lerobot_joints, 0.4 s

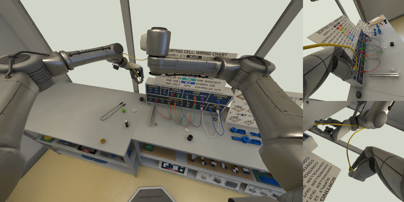R joints 84 41 -66 114 18 -85 2, 729 -46 1332, 82 -51 -27, 52 85 -3, 0, tips 17 40 135, 17 61 136, 7 48 68, -11 46 60. L joints 87 46 -77 77 125 -50 -37, 738 60 1109, -3 -16 -99, -25 96 -14, 0, tips 17 -41 134, 17 -61 135, 7 -49 68, -11 -47 60. Torso joints 798. Base. Camera 140 -2 1500, 72 -3 -70, -3 -100 0
{"right_j1.pos": 84.3, "right_j2.pos": 40.7, "right_j3.pos": -66.4, "right_j4.pos": 113.5, "right_j5.pos": 17.8, "right_j6.pos": -84.6, "right_j7.pos": 2.5, "right_grip.pos": 0, "right_thumb_x.pos": 16.8, "right_thumb_y.pos": 40.0, "right_thumb_z.pos": 134.6, "right_index_x.pos": 17.1, "right_index_y.pos": 61.3, "right_index_z.pos": 136.4, "right_middle_x.pos": 7.0, "right_middle_y.pos": 48.5, "right_middle_z.pos": 68.0, "right_ring_x.pos": -10.7, "right_ring_y.pos": 46.3, "right_ring_z.pos": 60.5, "left_j1.pos": 86.8, "left_j2.pos": 45.7, "left_j3.pos": -77.1, "left_j4.pos": 77.1, "left_j5.pos": 124.7, "left_j6.pos": -50.3, "left_j7.pos": -37.2, "left_grip.pos": 0, "left_thumb_x.pos": 17.0, "left_thumb_y.pos": -41.1, "left_thumb_z.pos": 133.7, "left_index_x.pos": 17.2, "left_index_y.pos": -61.5, "left_index_z.pos": 135.4, "left_middle_x.pos": 6.9, "left_middle_y.pos": -48.8, "left_middle_z.pos": 67.6, "left_ring_x.pos": -10.9, "left_ring_y.pos": -46.8, "left_ring_z.pos": 60.3, "t1.pos": 797.7, "forward.pos": 0.0, "left.pos": 0.0, "turn_left.pos": 0.0}

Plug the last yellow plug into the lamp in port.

{"right_j1.pos": 75.8, "right_j2.pos": 44.6, "right_j3.pos": -66.9, "right_j4.pos": 117.0, "right_j5.pos": 17.4, "right_j6.pos": -75.2, "right_j7.pos": 4.9, "right_grip.pos": 0, "right_thumb_x.pos": 22.8, "right_thumb_y.pos": 57.0, "right_thumb_z.pos": 128.6, "right_index_x.pos": 20.0, "right_index_y.pos": 43.4, "right_index_z.pos": 129.5, "right_middle_x.pos": 6.9, "right_middle_y.pos": 48.4, "right_middle_z.pos": 67.9, "right_ring_x.pos": -10.8, "right_ring_y.pos": 46.3, "right_ring_z.pos": 60.6, "left_j1.pos": 87.1, "left_j2.pos": 50.0, "left_j3.pos": -77.1, "left_j4.pos": 84.0, "left_j5.pos": 118.3, "left_j6.pos": -45.9, "left_j7.pos": -46.3, "left_grip.pos": 0, "left_thumb_x.pos": 20.0, "left_thumb_y.pos": -72.1, "left_thumb_z.pos": 118.7, "left_index_x.pos": 24.1, "left_index_y.pos": -29.6, "left_index_z.pos": 119.3, "left_middle_x.pos": 6.9, "left_middle_y.pos": -48.7, "left_middle_z.pos": 67.4, "left_ring_x.pos": -10.9, "left_ring_y.pos": -46.9, "left_ring_z.pos": 60.3, "t1.pos": 797.1, "forward.pos": 0.0, "left.pos": 0.1, "turn_left.pos": 0.0}
